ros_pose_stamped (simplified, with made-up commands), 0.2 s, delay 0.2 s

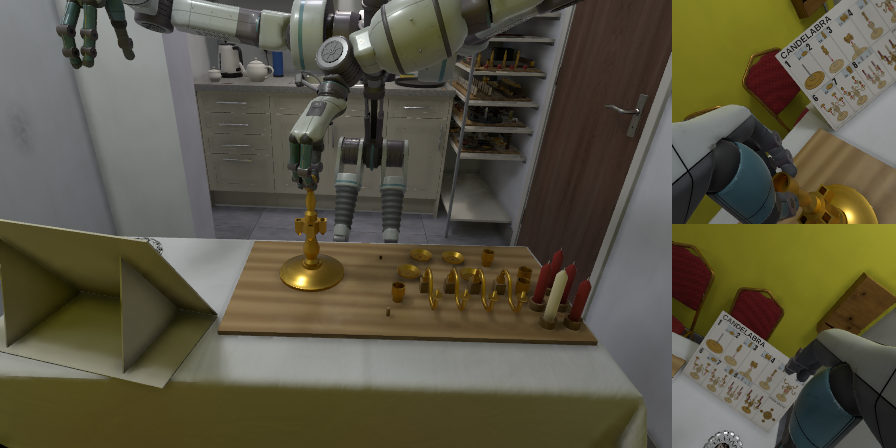R 604 -509 488, 0 0 -100, 100 0 0, 119, tips 21 -14 152, 30 130 154, 6 130 155. L 619 -83 254, 1 2 -100, -97 24 0, 16, tips 22 -40 153, 35 -76 155, 8 -76 154. Base. Camera 1419 96 565, -88 -14 -46, -16 99 1
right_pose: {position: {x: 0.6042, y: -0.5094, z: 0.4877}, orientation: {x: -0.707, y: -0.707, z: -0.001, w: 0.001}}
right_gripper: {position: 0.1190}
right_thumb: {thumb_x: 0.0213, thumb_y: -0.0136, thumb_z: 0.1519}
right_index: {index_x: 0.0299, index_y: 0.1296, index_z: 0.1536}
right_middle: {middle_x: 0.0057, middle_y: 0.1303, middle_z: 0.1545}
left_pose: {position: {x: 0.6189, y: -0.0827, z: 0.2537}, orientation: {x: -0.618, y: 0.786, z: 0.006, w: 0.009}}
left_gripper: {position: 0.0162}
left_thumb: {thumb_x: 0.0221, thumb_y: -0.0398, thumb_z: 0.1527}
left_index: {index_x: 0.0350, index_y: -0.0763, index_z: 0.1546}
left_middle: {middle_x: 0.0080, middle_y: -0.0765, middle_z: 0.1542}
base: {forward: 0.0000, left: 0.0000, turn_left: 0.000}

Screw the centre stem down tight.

right_pose: {position: {x: 0.6039, y: -0.5096, z: 0.4879}, orientation: {x: -0.707, y: -0.707, z: 0.001, w: 0.000}}
left_pose: {position: {x: 0.6197, y: -0.0806, z: 0.2549}, orientation: {x: -0.319, y: 0.948, z: 0.001, w: 0.002}}
left_gripper: {position: 0.0012}
left_thumb: {thumb_x: 0.0238, thumb_y: -0.0651, thumb_z: 0.1433}
left_index: {index_x: 0.0319, index_y: -0.0615, index_z: 0.1493}
left_middle: {middle_x: 0.0078, middle_y: -0.0635, middle_z: 0.1490}
base: {forward: 0.0001, left: 0.0001, turn_left: 0.000}
